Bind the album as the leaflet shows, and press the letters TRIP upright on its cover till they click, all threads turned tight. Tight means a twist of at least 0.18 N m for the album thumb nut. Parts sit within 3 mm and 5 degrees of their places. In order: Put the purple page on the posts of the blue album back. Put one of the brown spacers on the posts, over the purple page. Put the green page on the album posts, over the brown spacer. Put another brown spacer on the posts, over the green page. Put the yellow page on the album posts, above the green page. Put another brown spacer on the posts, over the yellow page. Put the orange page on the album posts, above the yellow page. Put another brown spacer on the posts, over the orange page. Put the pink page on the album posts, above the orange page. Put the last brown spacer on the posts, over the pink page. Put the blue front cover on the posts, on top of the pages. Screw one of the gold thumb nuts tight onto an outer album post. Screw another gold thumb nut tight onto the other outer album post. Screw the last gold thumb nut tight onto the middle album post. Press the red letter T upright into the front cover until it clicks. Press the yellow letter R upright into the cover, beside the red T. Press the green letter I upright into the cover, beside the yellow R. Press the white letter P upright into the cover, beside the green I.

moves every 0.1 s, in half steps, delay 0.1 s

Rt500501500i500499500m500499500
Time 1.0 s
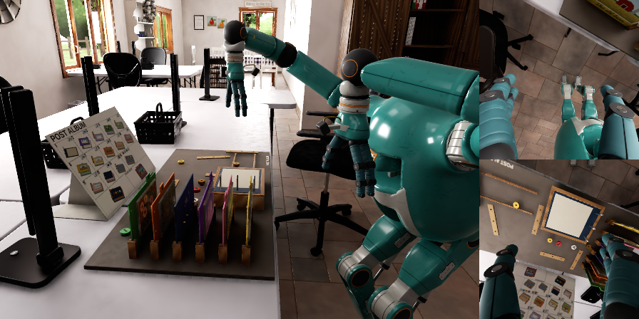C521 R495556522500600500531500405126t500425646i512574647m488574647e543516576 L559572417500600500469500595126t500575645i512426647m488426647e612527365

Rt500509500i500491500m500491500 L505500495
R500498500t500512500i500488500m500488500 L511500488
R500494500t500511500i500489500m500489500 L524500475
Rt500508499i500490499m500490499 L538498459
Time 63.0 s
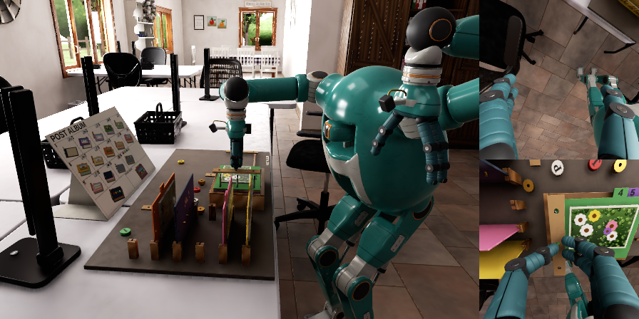C521 R498594489500600500506500600000t500497640i512508644m488507643e496550562 L579555397500600500465500594126t500575645i512426647m488426647e653509398

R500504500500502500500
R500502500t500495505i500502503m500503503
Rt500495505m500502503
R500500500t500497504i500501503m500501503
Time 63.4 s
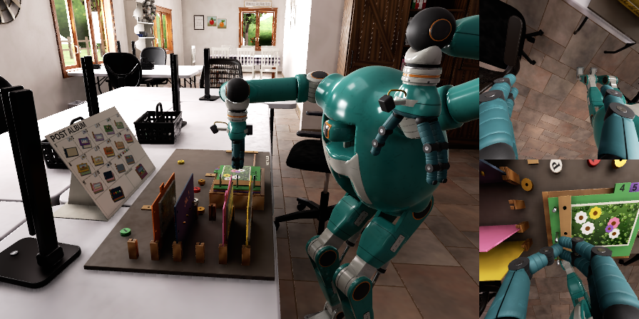C521 R498595489500600500507500600000t500494644i512508645m488508645e496550562 L579555397500600500465500594126t500575645i512426647m488426647e653509398

Rt500491501i500505501m500505501
R497500503500498500500t500484500i500513500m500513500
R492500508t500481500i500516500m500517500
R489502512500496500500
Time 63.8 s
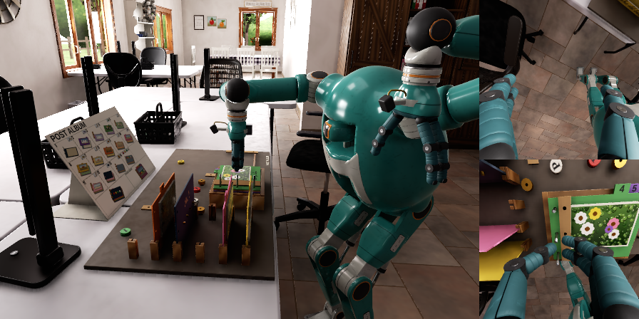C521 R497595490500600500506500600020t500481645i512518646m488517646e496550563 L579555397500600500465500594126t500575645i512426647m488426647e653509398

R487504513500494500500
R487506513500494500500
R489508512500496500500
R492510508
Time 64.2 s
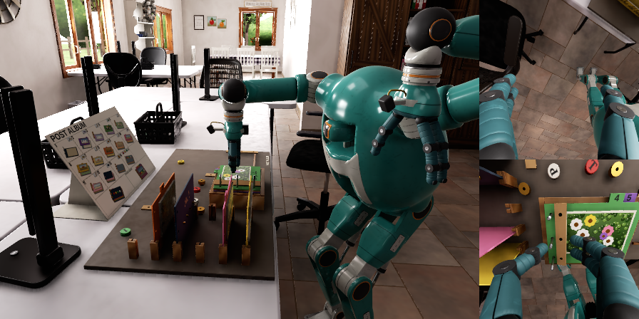C521 R495596493500600500502500600034t500474645i512525647m488525647e496551566 L579555397500600500465500594126t500575645i512426647m488426647e653509398

R497508503
R500504500
hold
hold
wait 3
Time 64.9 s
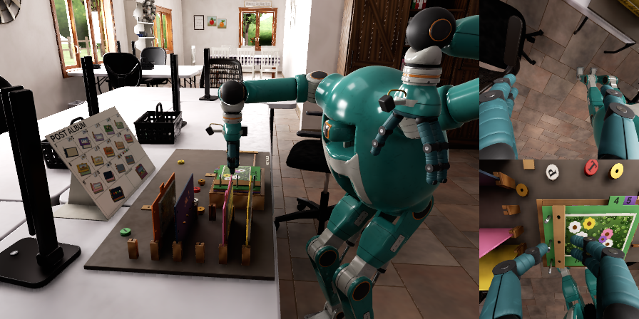C521 R494597493500600500502500600034t500474645i512525647m488525647e496551567 L579555397500600500465500594126t500575645i512426647m488426647e653509398

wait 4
R500502500
R500502500500502500500
R500504500
R500504500500502502500
R502502500500504502500
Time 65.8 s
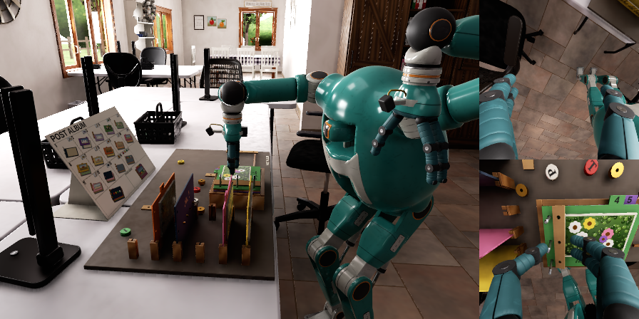C521 R494598493500600500503500600034t500474645i512525647m488525647e496552567 L579555397500600500465500594126t500575645i512426647m488426647e653509398

R502502502
hold
hold
hold
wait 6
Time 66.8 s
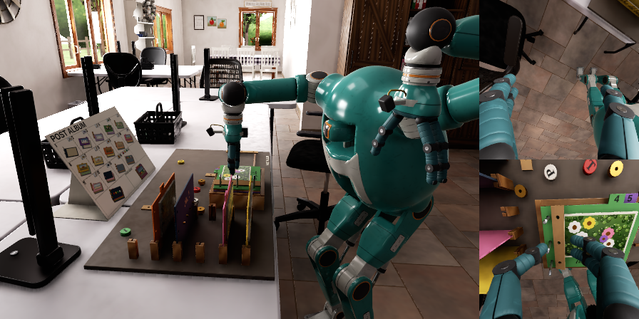C521 R494598493499600500505500600034t500474645i512525647m488525647e496552567 L579555397500600500465500594126t500575645i512426647m488426647e653509398

hold
hold
R500498498
R498498498500502498500
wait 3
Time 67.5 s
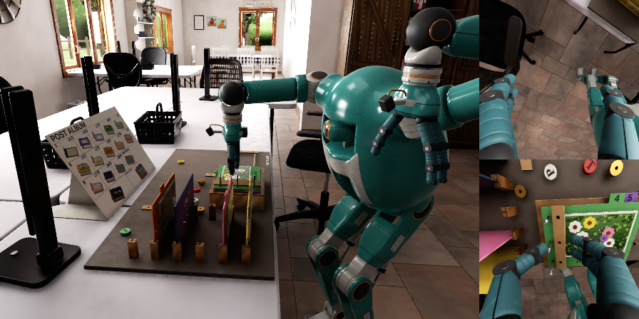C521 R494598493500600500506500600034t500474645i512525647m488525647e496552566 L579555397500600500465500594126t500575645i512426647m488426647e653509398

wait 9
R502500502
R502500502502498500500
hold
hold
hold
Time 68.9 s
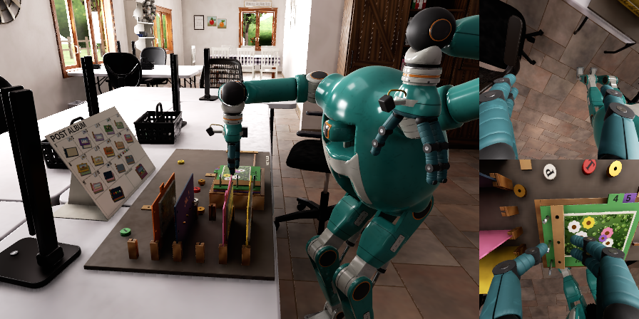C521 R494598493500600501505499600034t500474645i512525647m488525647e496551566 L579555397500600500465500594126t500575645i512426647m488426647e653509398

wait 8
R498502500502500500500
R496504499506500499500
R492506498511500498500
R490510498515500499500e502484474
R492516498514500501500e501482476
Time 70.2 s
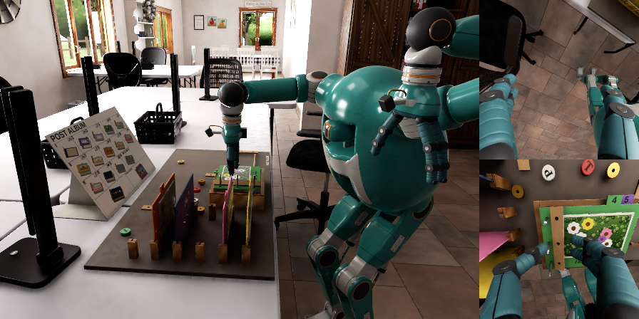C521 R493599493501600506505494600034t500474645i512525647m488525647e496550562 L579555397500600500465500594126t500575645i512426647m488426647e653509398

R492518498510502500500e502488482
R496524499
R498522500502500500500
R500520502
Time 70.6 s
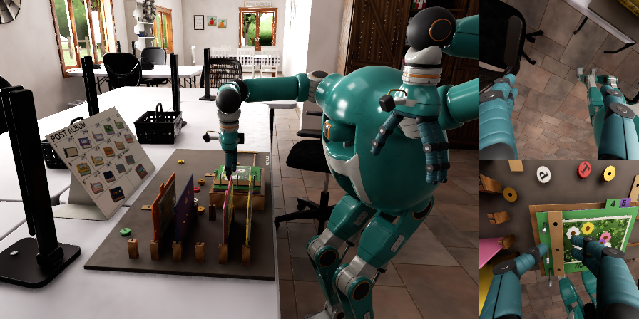C521 R492603493501599513506487599034t500474645i512525647m488525647e496550560 L579555397500600500465500594126t500575645i512426647m488426647e653509398

R500510500
R500506500
hold
hold
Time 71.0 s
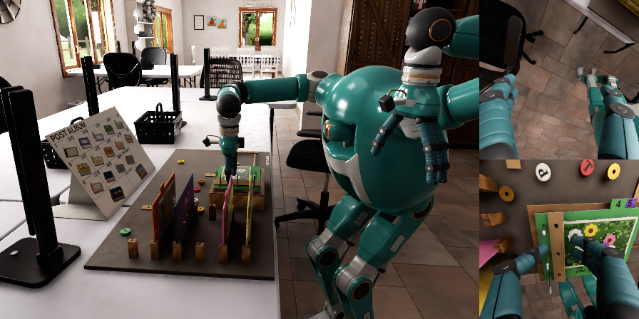C521 R492606493501599513506487599034t500474645i512525647m488525647e496550560 L579555397500600500465500594126t500575645i512426647m488426647e653509398

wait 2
R500502500
R500506500
R500510500
R500510500
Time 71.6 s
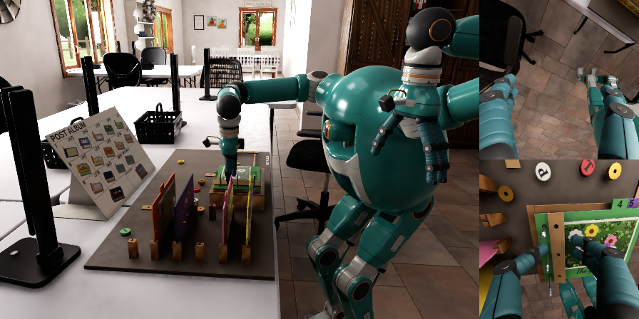C521 R492607493501599513506487599034t500474645i512525647m488525647e496551560 L579555397500600500465500594126t500575645i512426647m488426647e653509398

R500510500
R500510500
R500510500
R500508500
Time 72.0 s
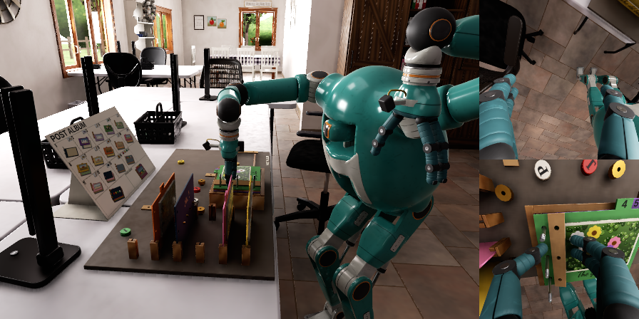C521 R492609493501599513505487599034t500474645i512525647m488525647e496552560 L579555397500600500465500594126t500575645i512426647m488426647e653509398

R500500500
hold
Rt500499501
hold
Rt500499501
hold
Rt500505500i500495500m500495500
hold
R500502502t500506500i500495500m500495500
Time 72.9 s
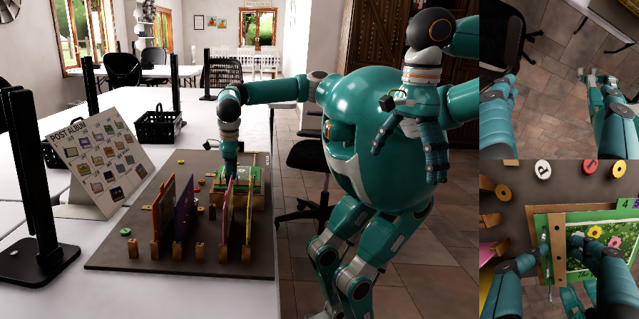C521 R492608493501599513505487599031t500476646i512523647m488524647e496552560 L579555397500600500465500594126t500575645i512426647m488426647e653509398

Rt500506500i500495500m500495500
R500502500t500505500i500495500m500495500
Rt500506500i500495500m500495500
Rt500506500i500495500m500495500
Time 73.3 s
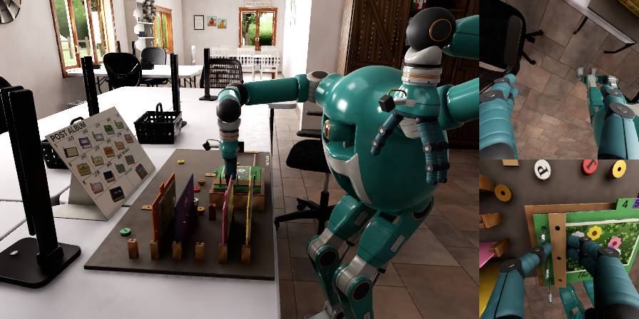C521 R492609493501599513506487599019t500482646i512518647m488518647e496552560 L579555397500600500465500594126t500575645i512426647m488426647e653509398

Rt500500499i500494500m500499500
Rt500504498i500497499m500497499
Rt500506497i500495498m500495498
hold
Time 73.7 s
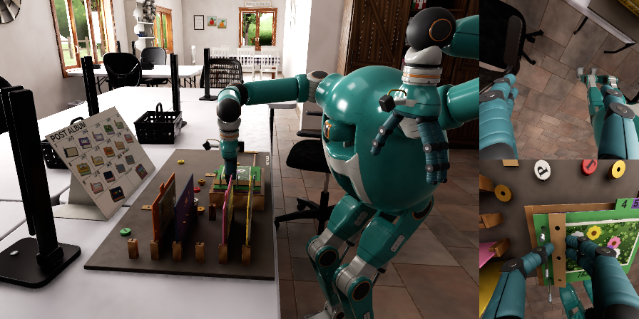C521 R492609493500599513506487599015t500484645i512517647m488516647e496552560 L579555397500600500465500594126t500575645i512426647m488426647e653509398

hold
R500504500
Rt500504499i500495498m500495498
R500502500t500505498
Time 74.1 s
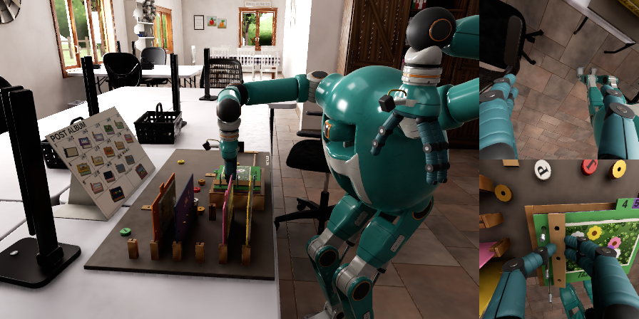C521 R492609493501599513506487599011t500487644i512516646m488515646e496552560 L580555397500600500465500594126t500575645i512426647m488426647e653509398

R500500500
Rt500507497i500494498m500494498
R500498500
R500496500t500509497i500493498m500493498
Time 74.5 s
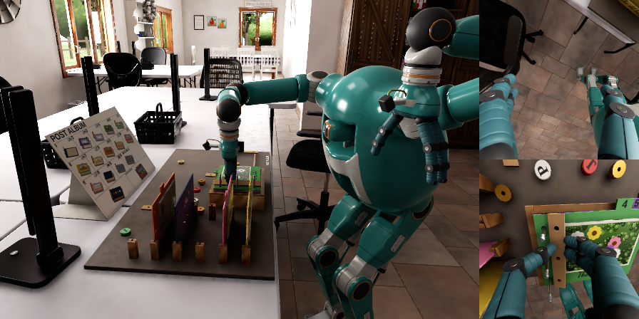C521 R492608493501599513506487599010t500487644i512515646m488514646e496552560 L579555397500600500465500594126t500575645i512426647m488426647e653509398

hold
R500496500t500511496i500493498m500493498
R500496500t500513494i500492497m500492497
R500496500
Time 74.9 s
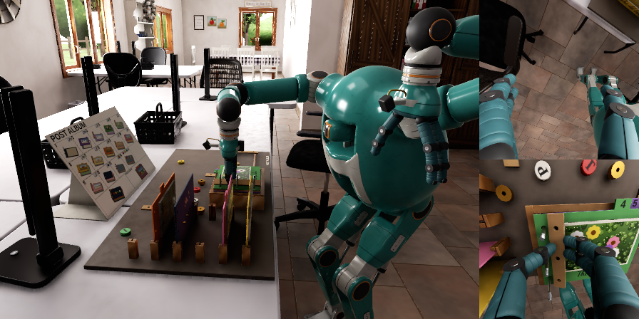C521 R492608493501599513506487599010t500487645i512514646m488514646e496552560 L579555397500600500465500594126t500575645i512426647m488426647e653509398

R500494500t500514493i500491497m500491497
R500490500
R500480500
R500468500
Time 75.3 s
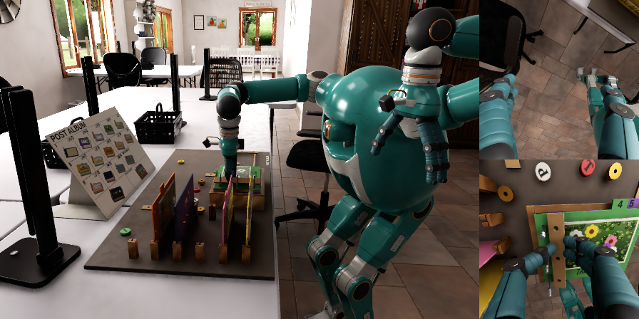C521 R492605493501599513506487599009t500487645i512514646m488514646e496550560 L579555397500600500465500594126t500575645i512426647m488426647e653509398

R500456500498500500500
R500450498e499462504
R500456492492500500500e498458508
R501468488487502501500e499472514
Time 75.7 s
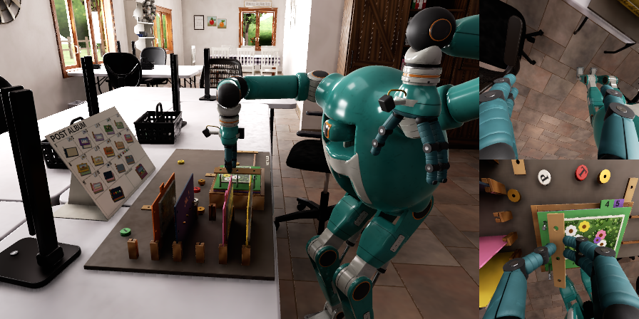C521 R492595492500600510506490599009t500487645i512514646m488514646e496543561 L579555397500600500465500594126t500575645i512426647m488426647e653509398

R501488488485502501500e498494516
R501500486486502499500
R500510490490502498500
R499508496
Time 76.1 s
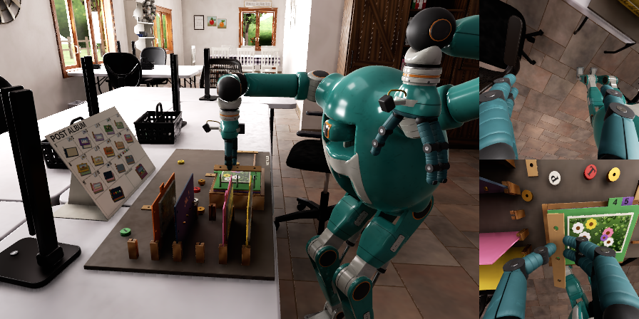C521 R492595490501600501507499600009t500487645i512514646m488514646e496543563 L579555397501600500465500594126t500575645i512426647m488426647e653509398

R500506500498500502500
R500502500t500515493
hold
hold
hold
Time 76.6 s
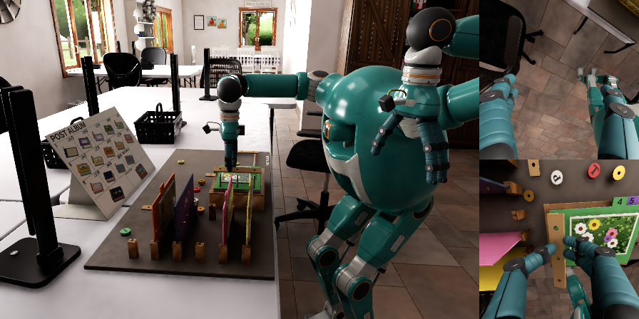C521 R492595489500600500507500600009t500487645i512514646m488514646e496544564 L579555397500600500465500594126t500575645i512426647m488426647e653509398

hold
R500502500498500500500
R500506500494500501500
R500508500489500502500
R500510500487500501500
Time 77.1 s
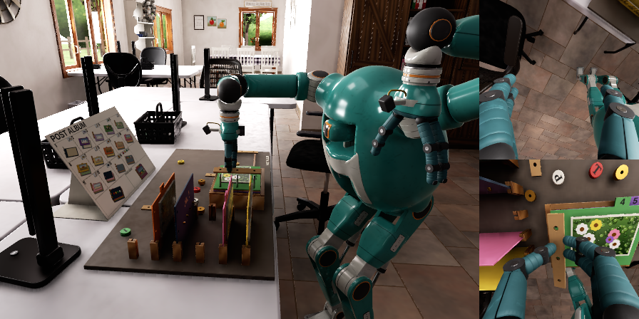C521 R492596489500600495507505600009t500487645i512514646m488514646e495545566 L579555397500600500465500594126t500575645i512426647m488426647e653509398

R500510500488500499500
R500510500
R500510500496500499500t500516492i500492498m500492498
R500512500
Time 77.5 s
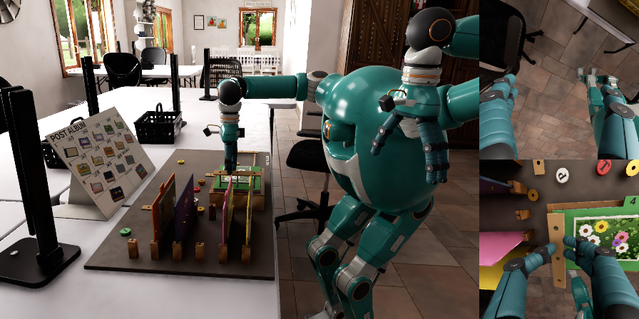C521 R492599489500599489507511599009t500487645i512514646m488514646e495547569 L579555397500600500465500594126t500575645i512426647m488426647e653509398

R500512500
R500510500
R500510500
R500512500
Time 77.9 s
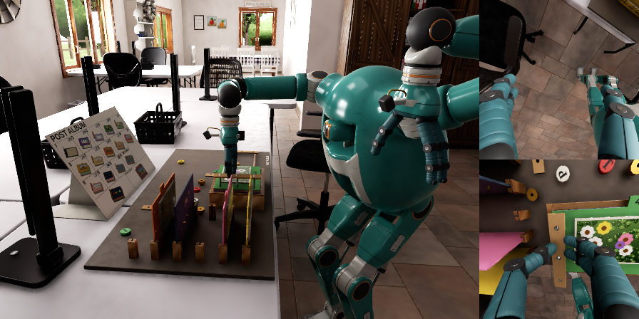C521 R492601489500599489507511599010t500488645i512515647m488515646e495548570 L579555397500600500465500594126t500575645i512426647m488426647e653509398

R500512500
R500510500
R500510500
R500512500
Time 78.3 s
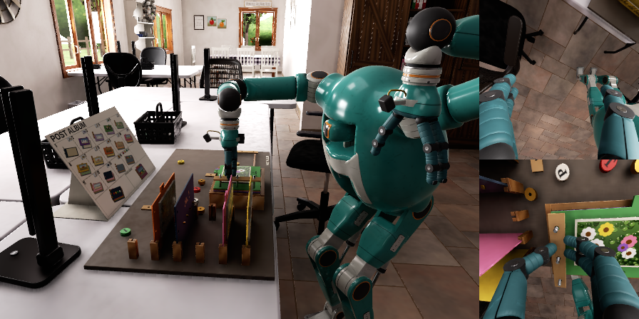C521 R492603489500599489507511599010t500488645i512515647m488515646e495549570 L579555397500600500465500594126t500575645i512426647m488426647e653509398

R500512500
R500510500
R500510500
R500512500
